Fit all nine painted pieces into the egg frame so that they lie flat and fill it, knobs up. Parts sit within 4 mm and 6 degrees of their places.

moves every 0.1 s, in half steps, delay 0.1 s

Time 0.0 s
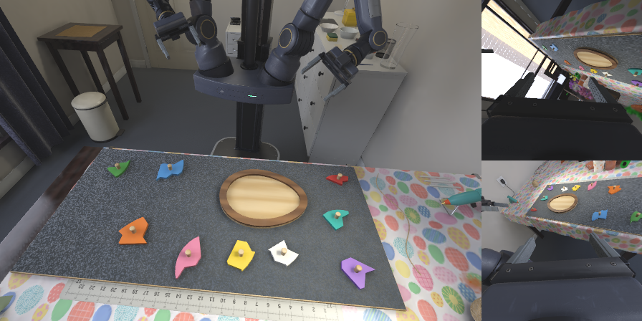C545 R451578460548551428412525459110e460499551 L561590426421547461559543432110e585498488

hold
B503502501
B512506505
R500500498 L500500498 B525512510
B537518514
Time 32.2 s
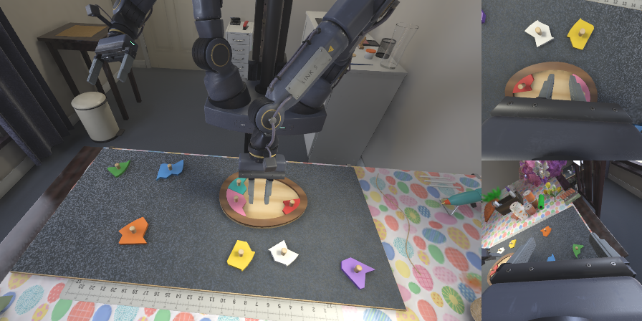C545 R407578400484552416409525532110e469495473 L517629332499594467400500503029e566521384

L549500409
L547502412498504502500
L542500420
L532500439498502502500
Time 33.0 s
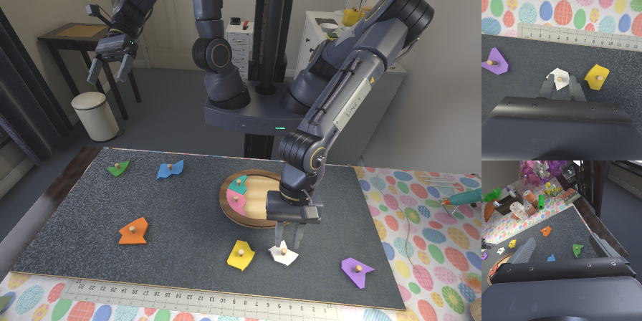C545 R407578400484552416409525532110e470496473 L529630308498594465400500507029e575531376

hold
L502502502
L502516504
L503532506
L503548508
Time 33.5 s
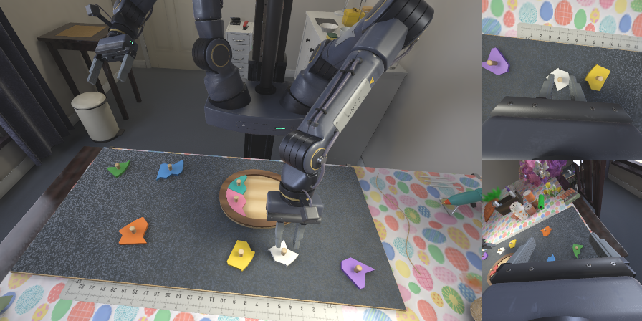C545 R407578400484552416409525532110e470496473 L529632308498594465400500506029e574532375

L503552508
L503548506
L502538504
L502520502
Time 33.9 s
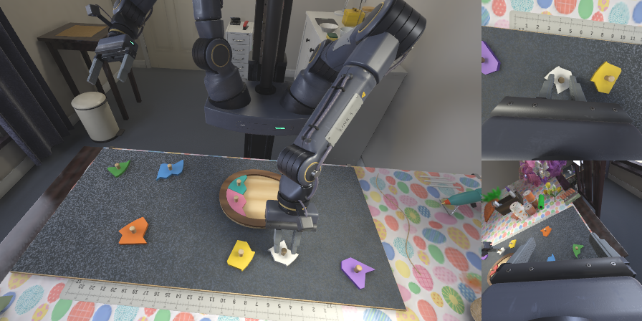C545 R407578400484552416409525532110e470496473 L530642309498594465400500506029e572536372

hold
hold
L502498502500500500470
hold
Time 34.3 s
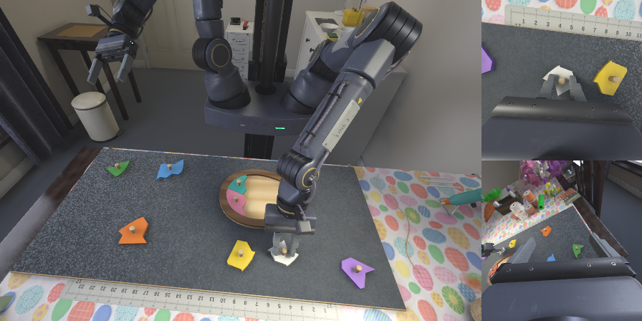C545 R407578400484552416409525532110e470496473 L530644309498594465400500506029e571536372

hold
hold
hold
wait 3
L500480502
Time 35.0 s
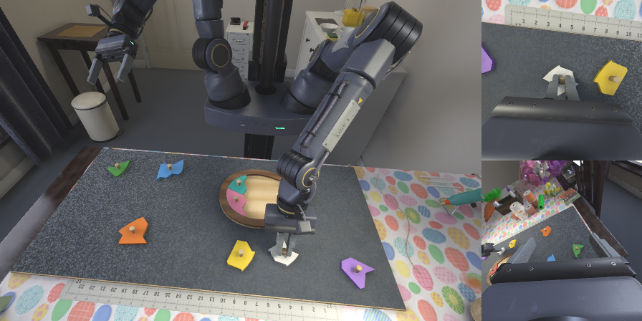C545 R407578400484552416409525532110e470496473 L530644309498594465400500506012e572536372

L497460506500504500500
L490436519498516500500e530464519
L482428536500532500500e542458524
L470442555500548500500e542464524
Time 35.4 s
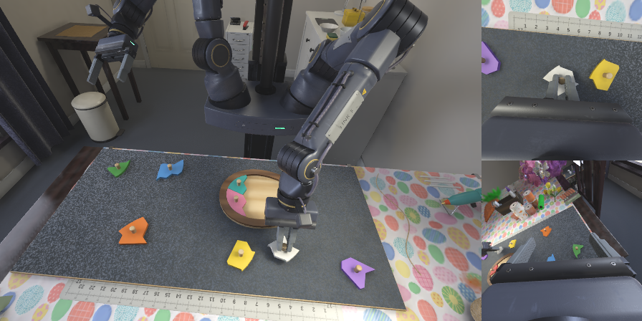C545 R407578400484552416409525532110e469495473 L528635312495593464401501514012e577530376

L461470570500560500500
L456490576500564500500
L458500576502564500500
L456508578502562502500
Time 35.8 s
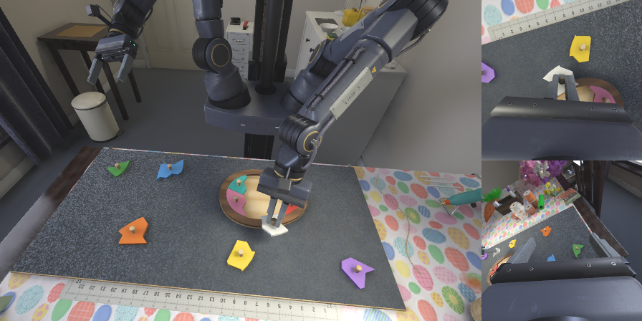C545 R407578400484552416409525532110e469495473 L520629325482593470415501553012e583527379

L460514574500552502500
L468518561500536500500
L477520544500520500500
L487514525500508500500
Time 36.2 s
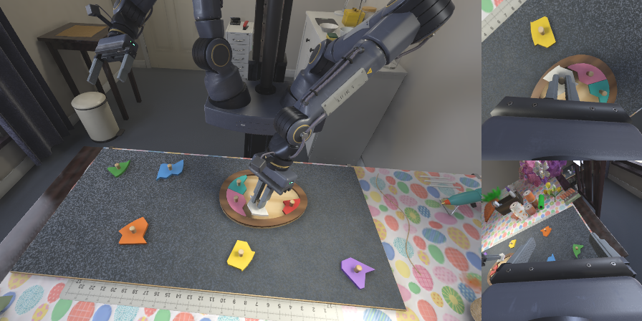C545 R407578400484552416409525532110e469495473 L513632339473593477437500577012e583528378

hold
hold
hold
L502510500
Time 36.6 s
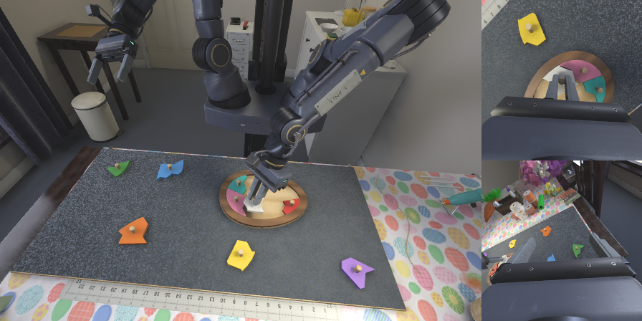C545 R407578400484552416409525532110e469495473 L512634341472593478438500579012e583528378

L502522500502500500500
L500528502
L502526500
L500520502
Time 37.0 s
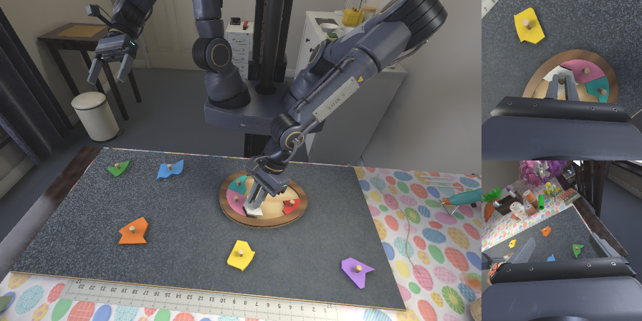C545 R407578400484552416409525532110e469495473 L512639341472594479438499579012e581530376

L500514500
L500508500
L498506500e499508494
L496504502e499508494
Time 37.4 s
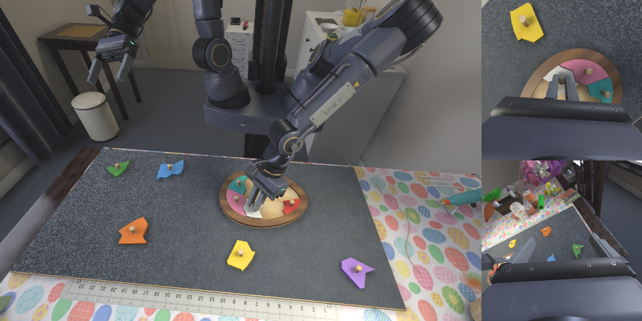C545 R407578400484552416409525532110e469495473 L511641341472594479438499579012e580532375

L498504502
hold
hold
L500498500500500500517
hold
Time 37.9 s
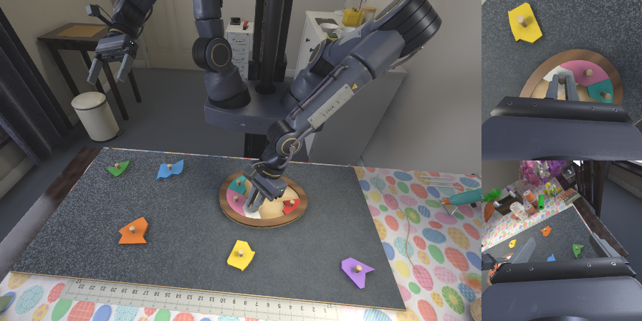C545 R407578400484552416409525532110e469495473 L511642340472594479439500579012e579532374

hold
hold
hold
L502500502
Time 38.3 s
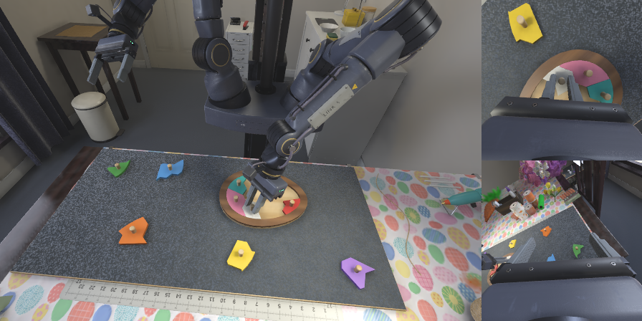C545 R407578400484552416409525532110e469495473 L510642340472594479439500579029e579533374

hold
hold
hold
L502480500
L501460494500504500500
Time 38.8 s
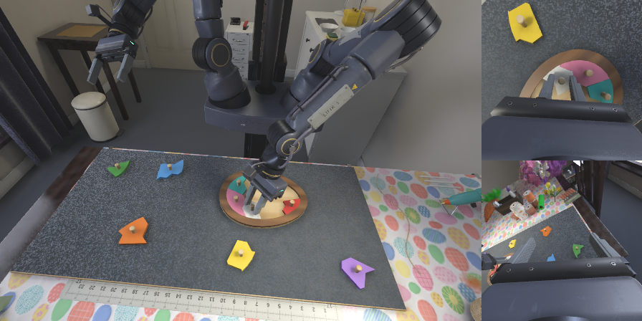C545 R407578400484552416409525532110e469495473 L511641340472594479438499579029e580532374

L494440475500516500500
L487434450500528500500
L480450420500546500500
L474476399500558500500
